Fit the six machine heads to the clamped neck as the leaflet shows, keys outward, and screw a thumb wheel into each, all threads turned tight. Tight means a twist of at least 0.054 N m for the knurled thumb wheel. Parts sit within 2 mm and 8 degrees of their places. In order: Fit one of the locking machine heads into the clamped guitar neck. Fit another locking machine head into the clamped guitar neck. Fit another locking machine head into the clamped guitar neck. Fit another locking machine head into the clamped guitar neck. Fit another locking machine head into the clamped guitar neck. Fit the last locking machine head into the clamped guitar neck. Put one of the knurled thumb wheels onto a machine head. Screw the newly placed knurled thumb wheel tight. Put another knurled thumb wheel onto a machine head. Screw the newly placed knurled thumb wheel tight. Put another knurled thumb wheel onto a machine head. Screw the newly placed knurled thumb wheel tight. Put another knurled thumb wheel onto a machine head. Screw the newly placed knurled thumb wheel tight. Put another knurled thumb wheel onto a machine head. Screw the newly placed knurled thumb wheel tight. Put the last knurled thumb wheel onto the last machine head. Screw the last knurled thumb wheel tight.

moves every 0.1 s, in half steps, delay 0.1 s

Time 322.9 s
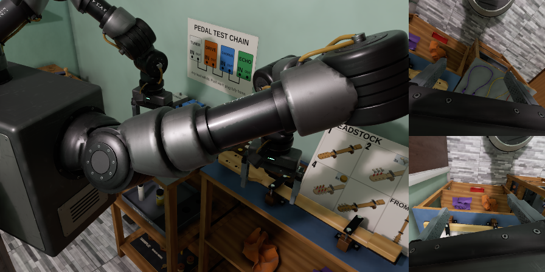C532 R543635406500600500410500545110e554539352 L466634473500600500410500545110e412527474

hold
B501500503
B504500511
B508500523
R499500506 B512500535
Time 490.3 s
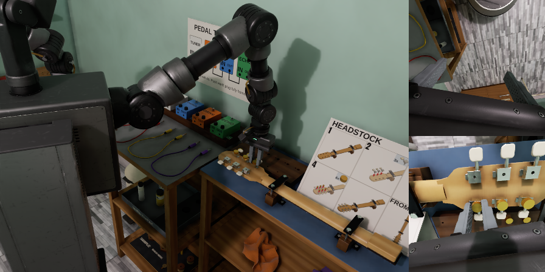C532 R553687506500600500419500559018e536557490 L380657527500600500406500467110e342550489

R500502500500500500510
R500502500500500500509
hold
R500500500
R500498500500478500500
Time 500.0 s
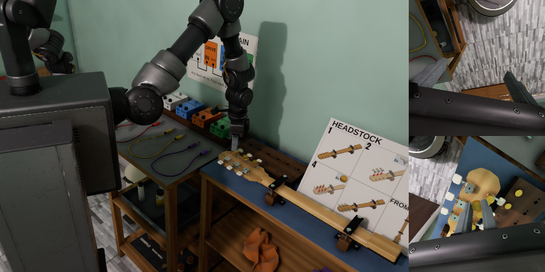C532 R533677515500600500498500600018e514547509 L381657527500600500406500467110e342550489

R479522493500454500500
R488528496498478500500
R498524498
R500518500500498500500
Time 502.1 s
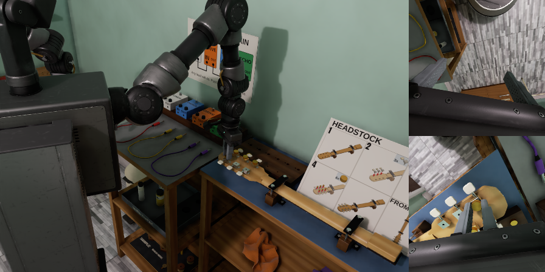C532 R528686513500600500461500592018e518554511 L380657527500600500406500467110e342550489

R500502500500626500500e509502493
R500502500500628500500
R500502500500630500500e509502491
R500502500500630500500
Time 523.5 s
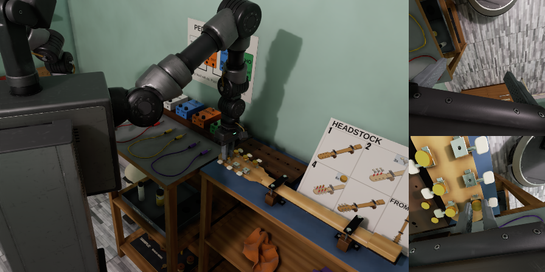C532 R528686513500600500420500440018e526554502 L380657527500600500406500467110e342550489

R500502498500628500500
R500502498500620500500e507504493
R500502498500578500500
R500502498500532500500
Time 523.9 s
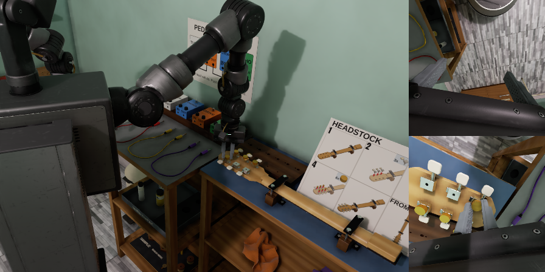C532 R528686513500600500402500520018e528555500 L381657527500600500406500467110e342550489

hold
hold
R500502498500498500510
R500502498500498500509
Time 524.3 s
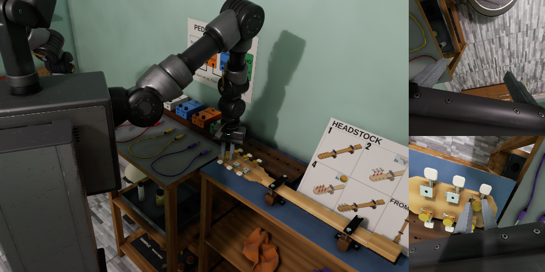C532 R528686513500600500404500527018e528555500 L380657527500600500406500467110e342550489

hold
hold
R498500500498492500500
R498500500498452500500
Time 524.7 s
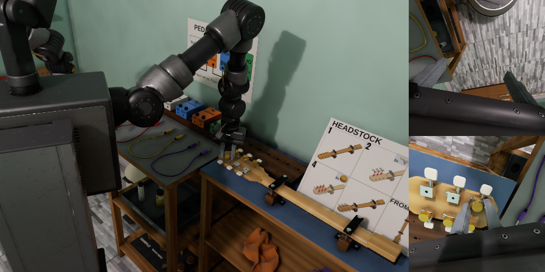C532 R528687513500600500403500526027e529555500 L381657527500600500406500467110e342550489

R500500500500408500500
R500500500502382500500e493498509
R500498500500376500500
R500498500500374500500
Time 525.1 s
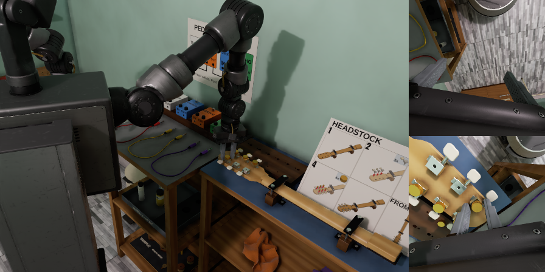C532 R528687513500600500407500464027e528555501 L381657527500600500406500467110e342550489

R500498500500374500500e491498509
R500500500500374500500
R498500500500374500500e488498512
R498500500500376500500
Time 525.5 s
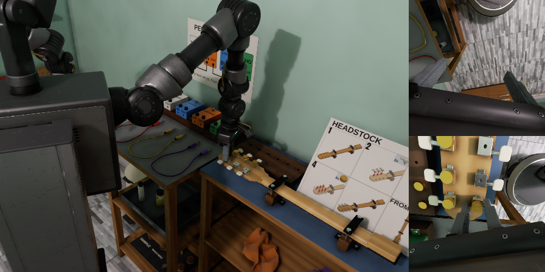C532 R528687513500600500469500405027e526555503 L380657527500600500406500467110e342550489

R500498498500376500500e490498511
R500498500500376500500
R500500500500374500500e490498511
R500500500500374500500
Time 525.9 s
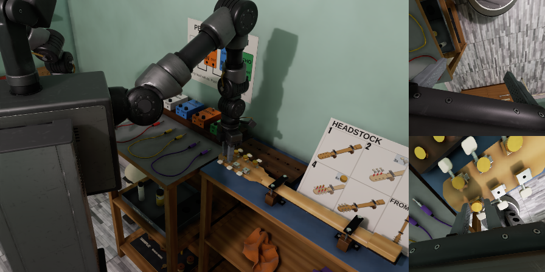C532 R528687513500600500552500415027e524554505 L380657527500600500406500467110e342550489

R500498500500376500500e491498509
R500498500500376500500
R498500500500374502500e490500511
R498500498500376502500
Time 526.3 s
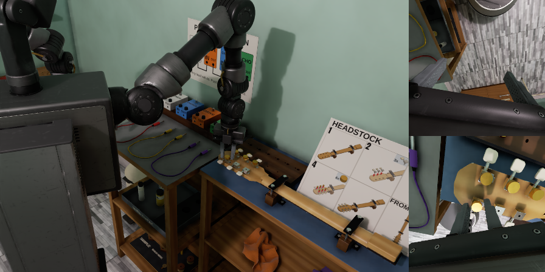C532 R528686513500600500599500485027e522554507 L380657527500600500406500467110e342550489

R500500498500376500495e490500511
R500500500500376500500
R500500500500382500495e490500511
R500498502500424500495
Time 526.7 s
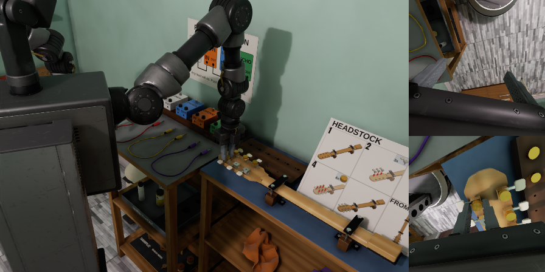C532 R528687513500600500575500566021e521554509 L381657527500600500406500467110e342550489

R500498500500468500500
R500498500500494500495
R500500500
hold
hold
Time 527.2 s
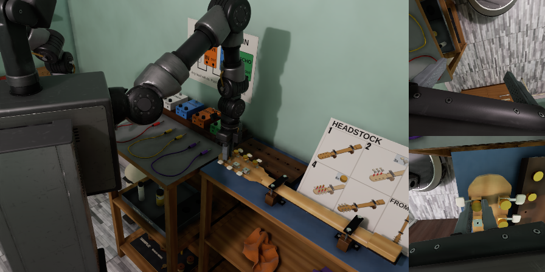C532 R528686513500600500557500582018e520554510 L381657527500600500406500467110e342550489

hold
R500500500500550500500
R500500500500600500500e507500491
R500500500502626500500
R500498500502626500500e507500491
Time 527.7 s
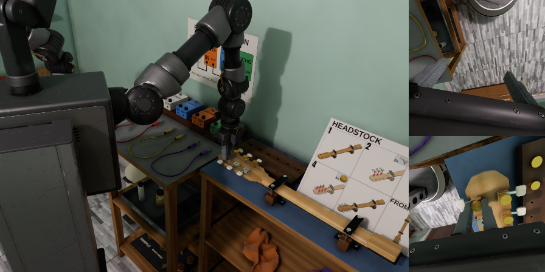C532 R528687513500600499581500559018e521554509 L380657527500600500406500467110e342550489

R500498500500628500500
R500500500500628500500
R500500500500628498500e507500493
R500500500500626498500
